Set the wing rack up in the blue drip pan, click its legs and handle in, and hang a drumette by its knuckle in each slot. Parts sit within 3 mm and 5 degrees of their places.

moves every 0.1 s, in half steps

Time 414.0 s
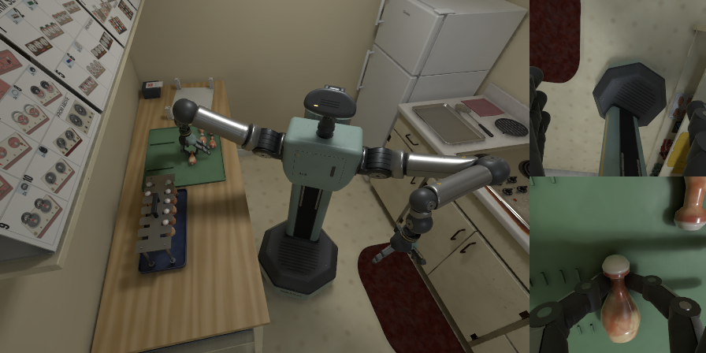C547 R402768542503600502598497518009t500486645i523596635m500512646r477596634e428658482 L628744375501600499403501475126t500576645i523426647m500426647r477426647e691663410

R500474504i500497502r500496503
R498470511
R500468512i500497502r500497501
R500468507i500497502m500495499r500498501
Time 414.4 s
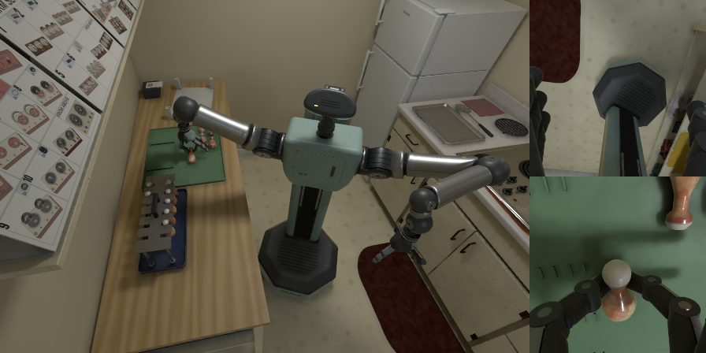C547 R401762544503600502598497518008t500486645i523592638m500512646r477592638e429656482 L628744375501600499403501475126t500576645i523426647m500426647r477426647e691663410

R501470503i500498501r500498501
R504472493
R506476481504500500500i500501499
R509480468511500502500
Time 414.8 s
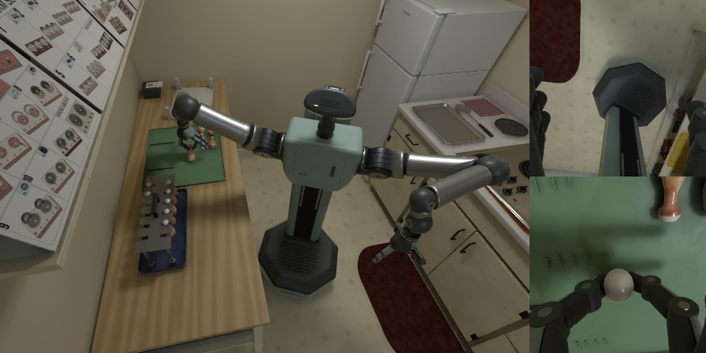C547 R402757542503600503598497518008t500486644i523590639m500512647r477590639e431652478 L628744375501600499403501475126t500576645i523426647m500426647r477426647e691663410

R511486460517498503500
R513490457521500503500
R512496459521500503500
R511500465519500504500r500501499
